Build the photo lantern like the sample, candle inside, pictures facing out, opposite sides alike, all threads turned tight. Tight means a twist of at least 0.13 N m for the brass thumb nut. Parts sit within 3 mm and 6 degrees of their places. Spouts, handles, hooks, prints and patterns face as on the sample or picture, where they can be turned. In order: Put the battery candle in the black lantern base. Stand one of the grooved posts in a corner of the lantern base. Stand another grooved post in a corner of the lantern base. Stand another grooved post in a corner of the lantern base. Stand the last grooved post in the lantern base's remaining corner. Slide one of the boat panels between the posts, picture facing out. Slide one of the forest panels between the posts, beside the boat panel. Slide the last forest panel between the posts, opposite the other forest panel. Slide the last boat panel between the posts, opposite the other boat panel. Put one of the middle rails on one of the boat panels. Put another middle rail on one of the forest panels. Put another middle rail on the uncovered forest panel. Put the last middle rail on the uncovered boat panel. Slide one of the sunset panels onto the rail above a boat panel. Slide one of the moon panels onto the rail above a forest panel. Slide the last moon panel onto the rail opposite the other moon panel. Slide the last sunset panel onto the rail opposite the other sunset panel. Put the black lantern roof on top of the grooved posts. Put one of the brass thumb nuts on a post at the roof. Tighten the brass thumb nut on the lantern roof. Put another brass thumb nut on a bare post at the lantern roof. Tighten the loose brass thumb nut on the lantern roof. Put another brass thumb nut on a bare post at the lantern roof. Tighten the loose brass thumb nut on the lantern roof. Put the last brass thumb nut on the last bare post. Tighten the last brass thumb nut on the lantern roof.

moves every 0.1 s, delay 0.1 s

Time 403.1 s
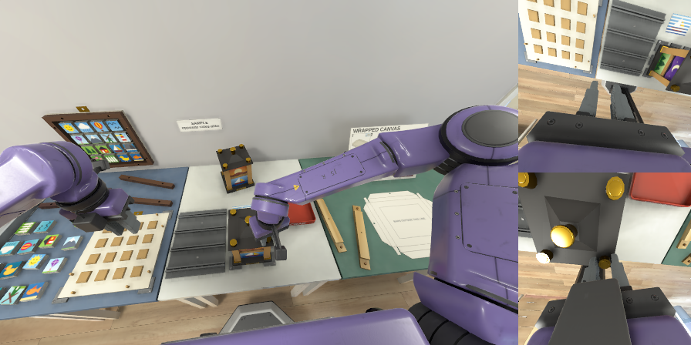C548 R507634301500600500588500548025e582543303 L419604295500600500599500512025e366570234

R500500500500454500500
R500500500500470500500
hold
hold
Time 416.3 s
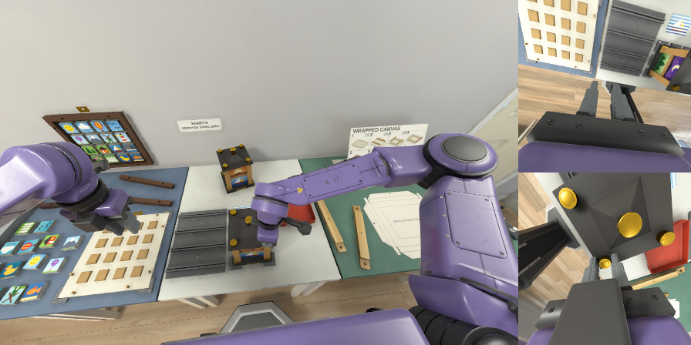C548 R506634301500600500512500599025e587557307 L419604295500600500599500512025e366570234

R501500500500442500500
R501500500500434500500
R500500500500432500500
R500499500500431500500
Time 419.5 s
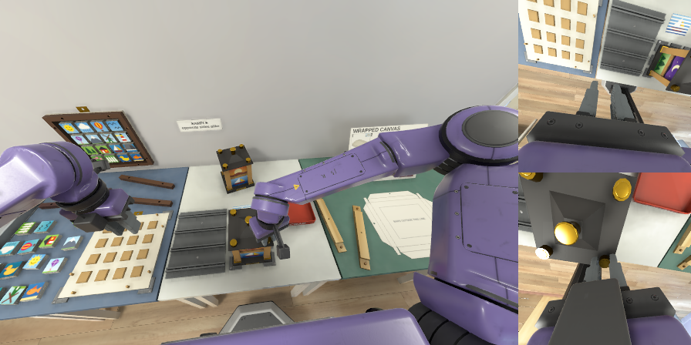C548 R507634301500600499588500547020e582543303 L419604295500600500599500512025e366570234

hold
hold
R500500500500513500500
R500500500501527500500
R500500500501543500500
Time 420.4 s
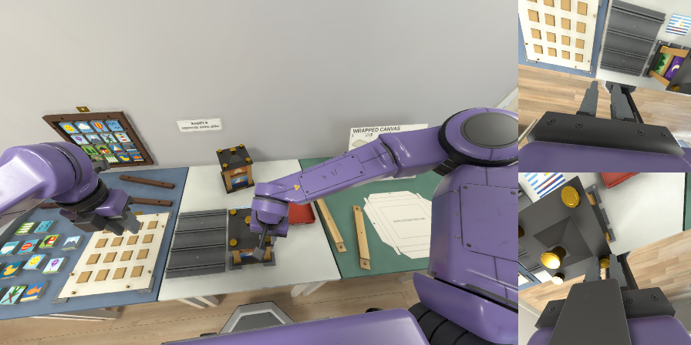C548 R506634301500600500598500480020e583544303 L419604295500600500599500512025e366570234

R500500500500563500500
R500500500500563500500
R500500500500563499500
R500500500500563499500e500501501
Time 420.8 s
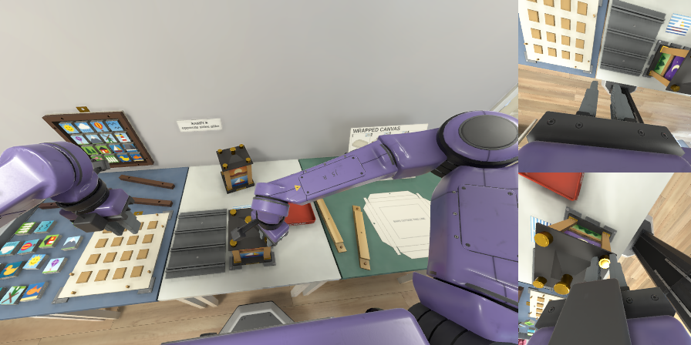C548 R506634301500600500559500419020e583545304 L419604295500600500599500512025e366570234

R500500500500564500500
R500500500500564500500
R500500500500564500500
R500500500500563500500
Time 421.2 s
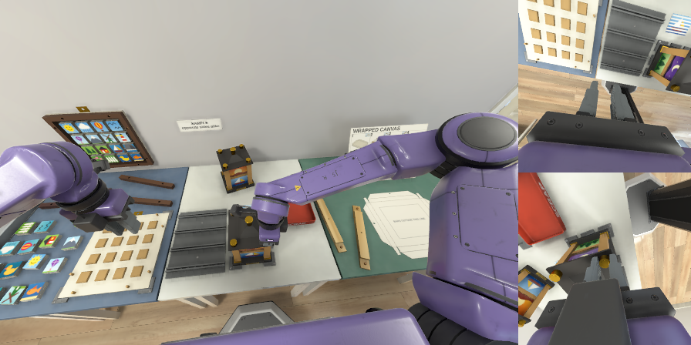C548 R506634301500600500487500401020e584546304 L419604295500600500599500512025e366570234

R500500500500563500500
R500500500500563500500
R500500500500562500500
R500500500500555500500
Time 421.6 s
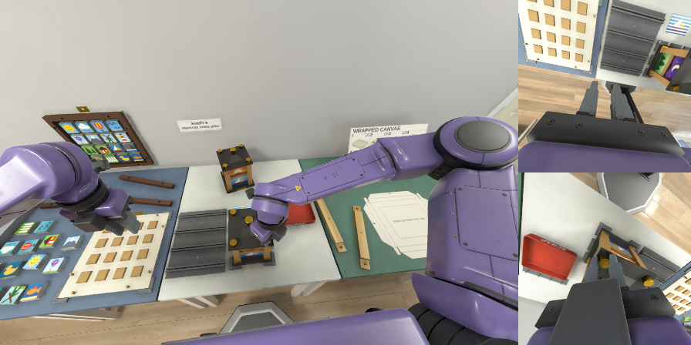C548 R506634301500600500423500436020e584548305 L419604295500600500599500512025e366570234

R500500500500546500500
R500500500500534500500
R500500499500526500500
R500500499500523500500
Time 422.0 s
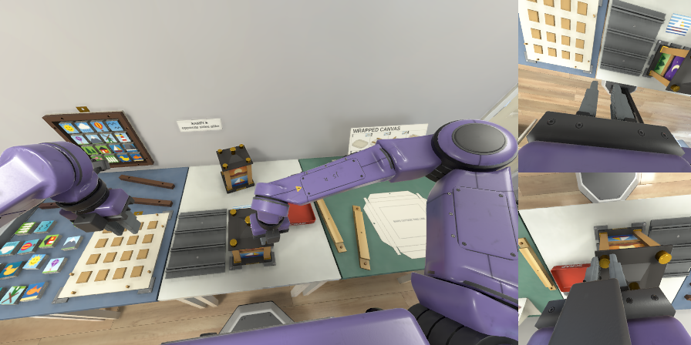C548 R506634301500600500402500483020e585550305 L419604295500600500599500512025e366570234

R500500499500525500500
R500500500500527500500
R500500500500529500500
R500500500500529500500
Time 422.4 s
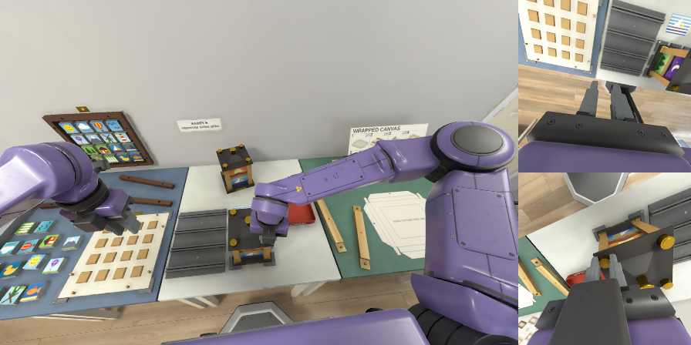C548 R506634301500600500401500512020e585551305 L419604295500600500599500512025e366570233

R500500500500529500500
R500500500500524500500
R500500500500518500500
R500500500500512500500
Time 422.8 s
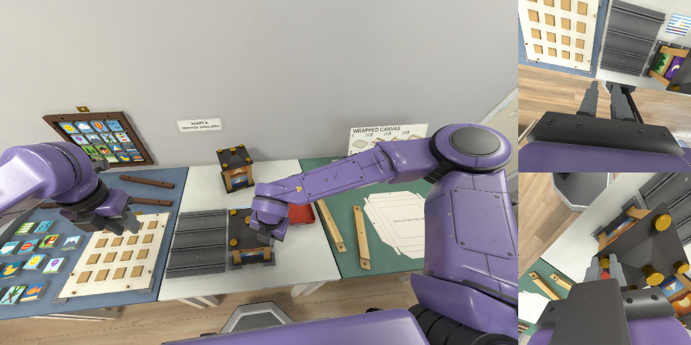C548 R506634301500600500409500542020e586552306 L419604295500600500599500512025e366570234

R500500499500510500500
R500500499500510500500
R500500499500511500500
R500500500499516500500
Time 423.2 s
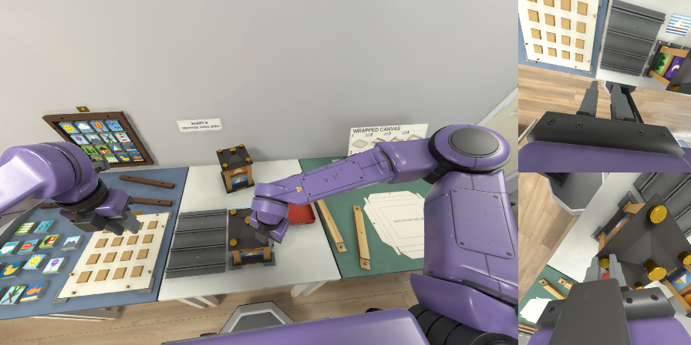C548 R506634301500600500415500553019e586552306 L419604295500600500599500512025e366570233

R500500500499522500500
R501500500500528500500
R500500500500499500500
hold
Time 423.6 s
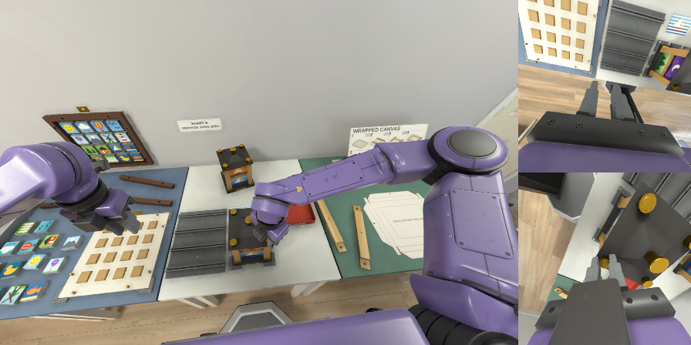C548 R506634301500600500430500571019e586554306 L419604295500600500599500512025e366570234

hold
hold
hold
R500500500500498500510
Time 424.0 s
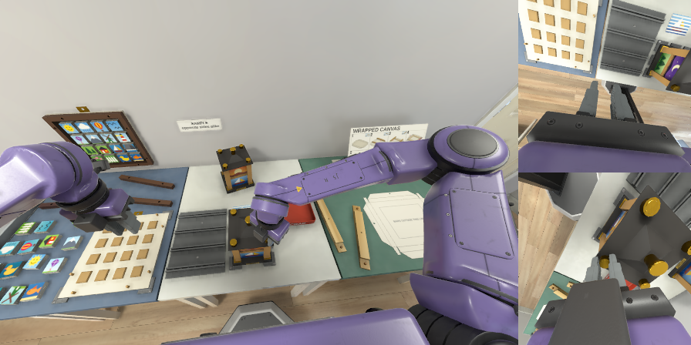C548 R506634301500600500422500563019e586553306 L419604295500600500599500512025e366570234

R500500500500499500507
R500500500500499500500
R500497500
R500493500
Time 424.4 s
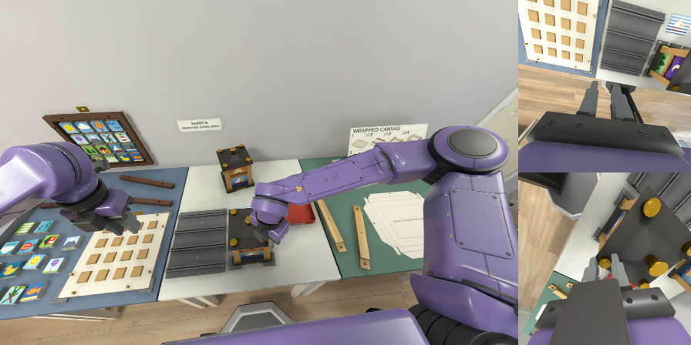C548 R506634301500600500422500562026e586553306 L419604295500600500599500512025e366570234

R503484500
R506476501500500500540
R515471503500500500540
R526470505500500500540
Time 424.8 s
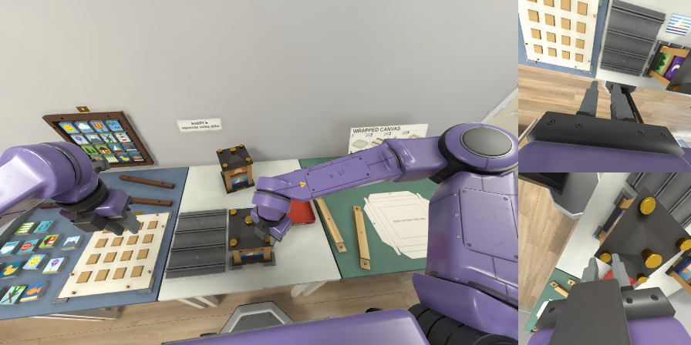C548 R508629301500600500422500562043e588551304 L419604295500600500599500512025e366570233

R539472508500500500535
R549475509
R555478511
R557480511
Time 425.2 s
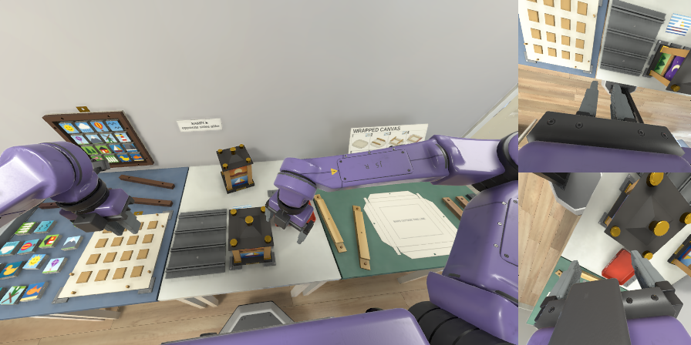C548 R521619304500600500421500562094e601549296 L419604295500600500599500512025e366570233

R557481511
R558481511
R558481511
R558480511
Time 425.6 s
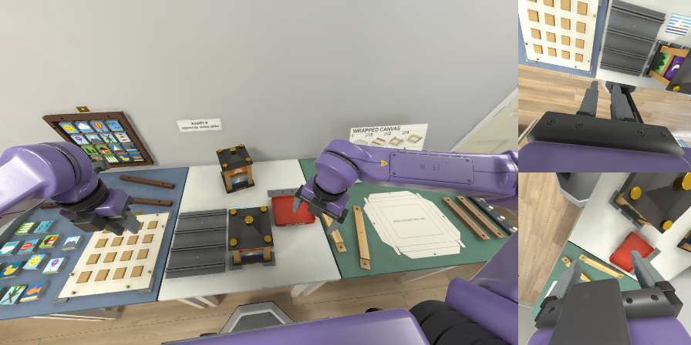C548 R540612308499600500421499562094e617552281 L419604295500600500599500512025e366570233

R554482511
R549483510
R538487508
R527491506
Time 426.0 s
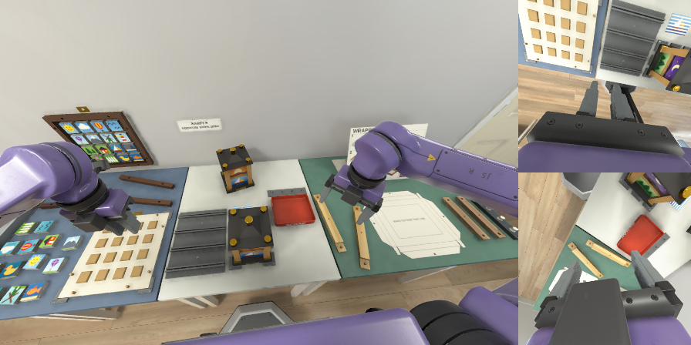C548 R558606311499600500421499562094e627561267 L419604295500600500599500512025e366570234

R516495503
R508498502
hold
hold
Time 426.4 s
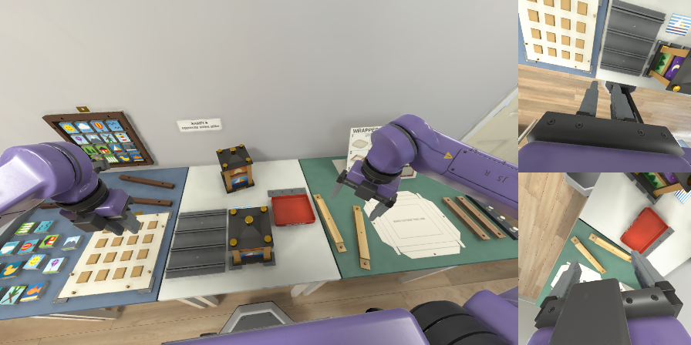C548 R563604312500600500421500562094e629565263 L419604295500600500599500512025e366570234

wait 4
R500501500
hold
hold
hold
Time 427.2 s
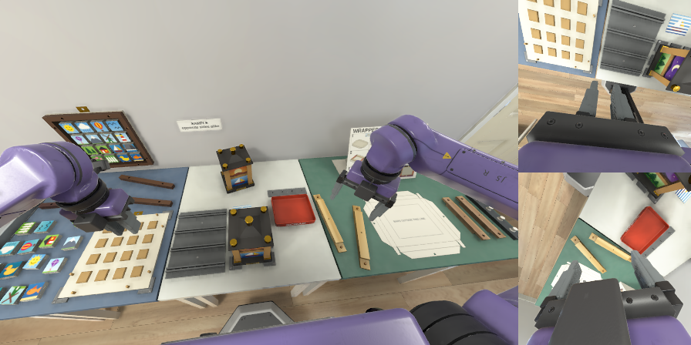C548 R563605312500600500421500562094e629565263 L419604295500600500599500512025e366570234

hold
hold
hold
hold
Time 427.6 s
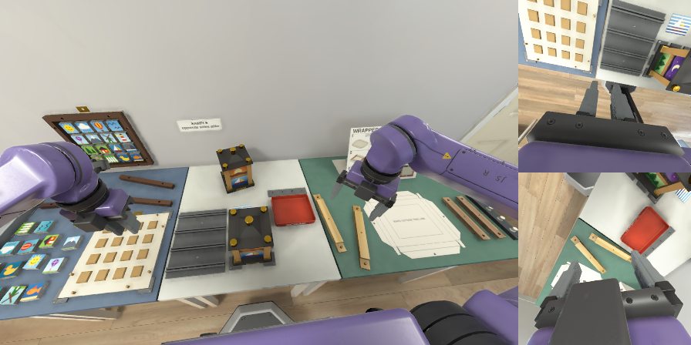C548 R563605312500600500421500562094e629565263 L419604295500600500599500512025e366570234

hold
hold
hold
hold
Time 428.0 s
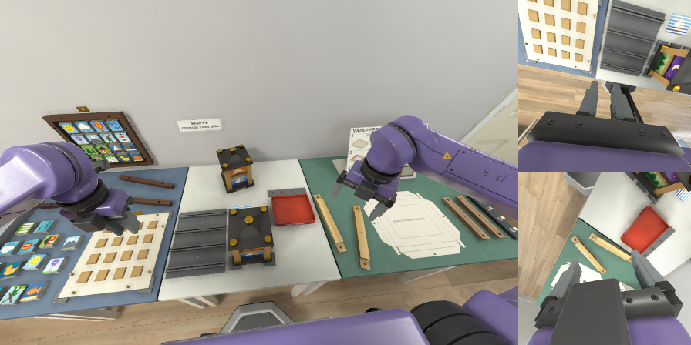C548 R563605312500600500421500562094e629565263 L419604295500600500599500512025e366570234

done
